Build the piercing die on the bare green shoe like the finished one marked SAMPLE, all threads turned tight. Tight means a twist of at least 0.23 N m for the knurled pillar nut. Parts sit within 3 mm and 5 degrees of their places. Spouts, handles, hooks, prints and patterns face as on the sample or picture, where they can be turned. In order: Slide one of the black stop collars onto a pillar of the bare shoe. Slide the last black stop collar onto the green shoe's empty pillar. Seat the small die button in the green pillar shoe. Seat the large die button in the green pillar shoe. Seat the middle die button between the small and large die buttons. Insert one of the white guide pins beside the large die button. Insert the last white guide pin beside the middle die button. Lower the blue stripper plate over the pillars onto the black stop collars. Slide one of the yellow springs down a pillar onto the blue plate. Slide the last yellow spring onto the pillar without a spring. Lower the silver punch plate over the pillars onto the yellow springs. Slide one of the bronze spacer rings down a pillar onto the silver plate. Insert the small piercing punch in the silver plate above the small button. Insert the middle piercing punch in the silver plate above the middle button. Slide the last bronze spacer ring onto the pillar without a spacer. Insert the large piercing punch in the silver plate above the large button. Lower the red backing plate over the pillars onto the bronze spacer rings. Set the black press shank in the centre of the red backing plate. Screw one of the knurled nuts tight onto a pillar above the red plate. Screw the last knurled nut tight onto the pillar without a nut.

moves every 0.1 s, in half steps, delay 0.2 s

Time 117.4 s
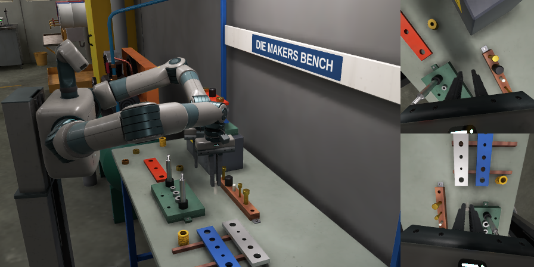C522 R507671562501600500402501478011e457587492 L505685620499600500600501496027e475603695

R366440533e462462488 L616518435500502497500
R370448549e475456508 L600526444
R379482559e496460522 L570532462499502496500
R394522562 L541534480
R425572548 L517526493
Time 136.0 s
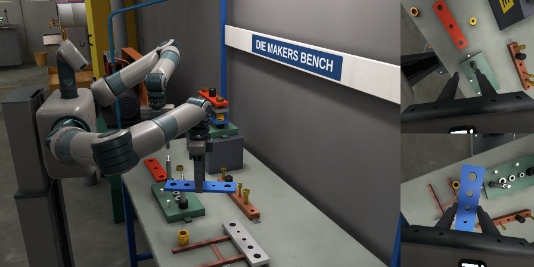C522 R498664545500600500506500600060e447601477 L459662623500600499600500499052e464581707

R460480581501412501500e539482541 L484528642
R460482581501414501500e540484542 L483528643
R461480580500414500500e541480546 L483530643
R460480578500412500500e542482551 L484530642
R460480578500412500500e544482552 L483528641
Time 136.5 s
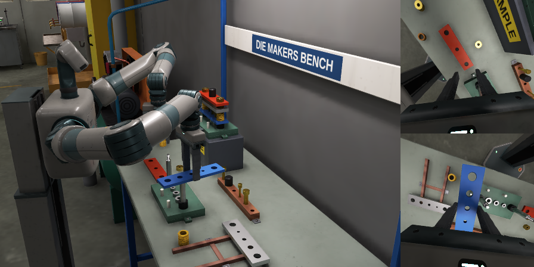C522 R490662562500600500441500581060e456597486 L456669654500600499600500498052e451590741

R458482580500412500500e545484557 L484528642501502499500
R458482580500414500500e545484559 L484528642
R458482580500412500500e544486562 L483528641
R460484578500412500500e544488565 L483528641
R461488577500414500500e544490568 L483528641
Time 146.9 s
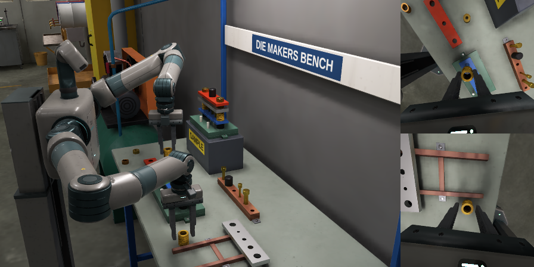C522 R484704529500600500404500473052e432626463 L467668616500600500600500499035e468585699

R497498503500500500460 L497576503e520542490
R497498503499500499490 L497574503e519542491
R499498501499500499490 L497564503e516538491
R499498501500500500490 L499546501
L499530501
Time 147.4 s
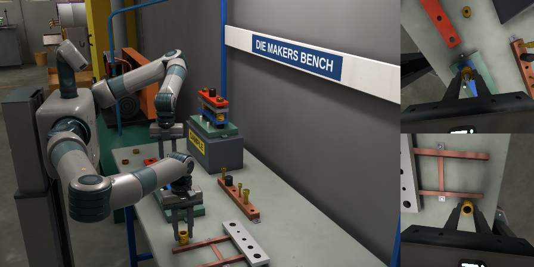C522 R484704529500600500404500473035e432626463 L467681616500600500600500499035e471591698

hold
L496506501
hold
hold
hold
R497488503 L499500501500500500510
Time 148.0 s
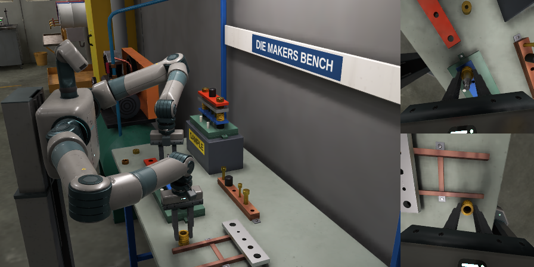C522 R484704529500600500404500473035e432626463 L467687616500600500600500499035e473595697

R497474503 L499498501
R497448503 L499488501
R498422504 L497470503
R498396515 L497440503
R497382530e525460516 L497412508
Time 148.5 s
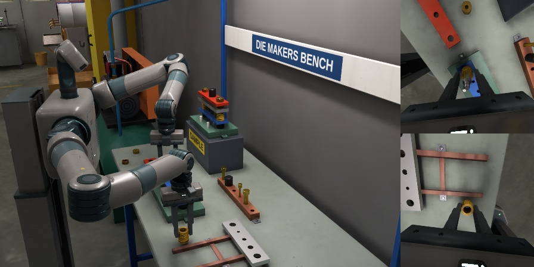C522 R484698529500600500404500473035e431624463 L467685616500600500600500499045e472594697

R495380552e541452525 L494396532500502500500
R494386569e554440537 L489398563500502500504
R493398589e568442547 L481430599500504500500
R492406603e577436560 L475466626500506500500
R492414611500502500500 L472500640500506500500
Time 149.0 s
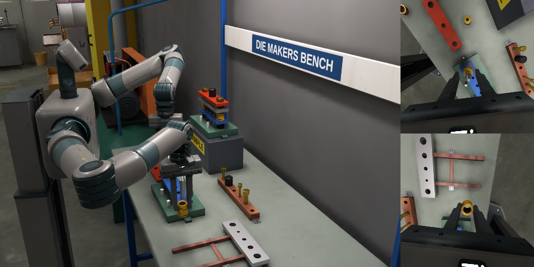C522 R484676539500600500404500473035e439615468 L465668624500600500600500498049e466585708

R492420614 L473518644500506500500e446528638
R492422614500502500500 L473526644500506500500e438536641
R492428611 L473530644501506501500e429540637
R492444603 L470532644501506501500e421548634
R492466590 L471530646501506501500e408552635
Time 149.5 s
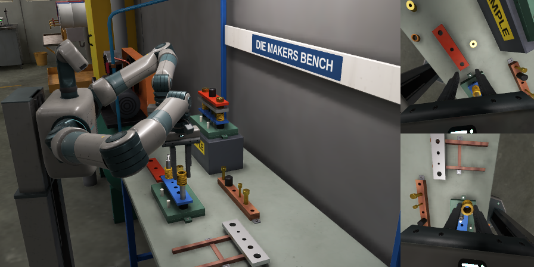C522 R483661560500600500403500474035e452604479 L461669649500600499600499494049e457588731

R493490562 L471530646501506501500e397556631
R496510535 L471530646501506499500e385558626
R498516513 L472530643501506499500e377562617
R499512501 L472530643503506500500e369564608
L472530643501506501500e361566596
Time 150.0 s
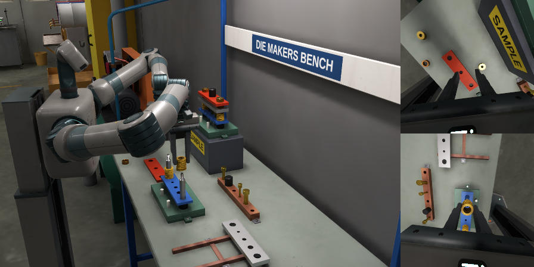C522 R482657574500600500403500474035e462596492 L456677682500600499599500490049e433600763

L473530644501506501500e356566585
L480530646503506500500e358568572
L491530644501508499500e365562556
L513532641503508500500
L536532634503508500500
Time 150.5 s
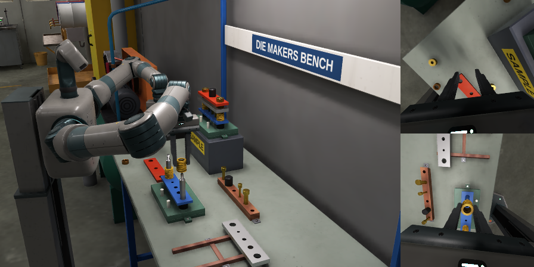C522 R482658574500600500403500474035e462597492 L452683711500600499599500485049e403614781

L565530621503506500500
L590528607501506499500
R499500499 L611526592501506499500
L623524578501508499500e568492483
L630522569e584486477
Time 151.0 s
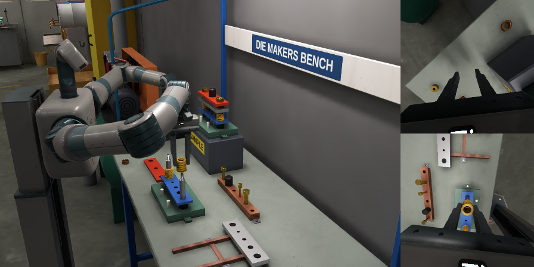C522 R482658574500600500403500474035e462597492 L462689734499600499598500481049e393620784

L633520566503506497500
L635520565503506497500
L632524565503506497500
L623530557503506497500
L608536549
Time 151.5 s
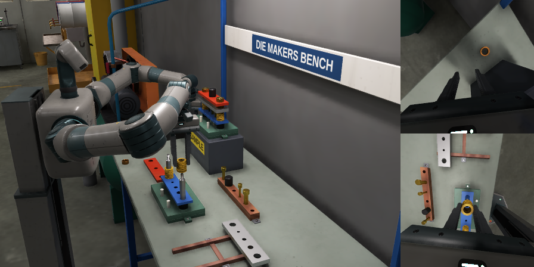C522 R482658574500600500403500474035e462597492 L490695750499600499597501476049e411619779

L576538531502504496500
L547536517e545508479
L522526504e526506487
L510514499
hold
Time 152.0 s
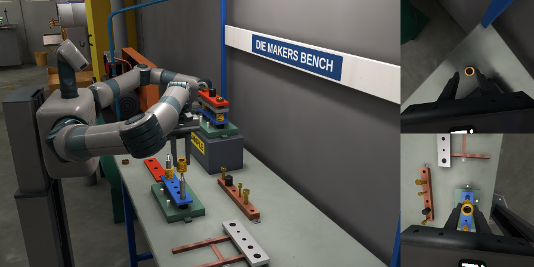C522 R482658574500600500403500474035e462597492 L505702757499600500596501473049e422621774

hold
hold
L500498497
hold
hold
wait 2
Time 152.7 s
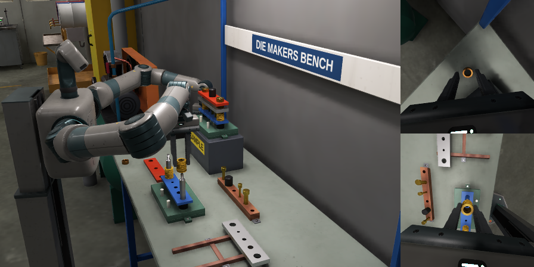C522 R482658574500600500403500474035e462597492 L506703757500600500596500473049e423621774

hold
R497498497 L499498496
R498498494
hold
L499496496
L497496497
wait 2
R497508500
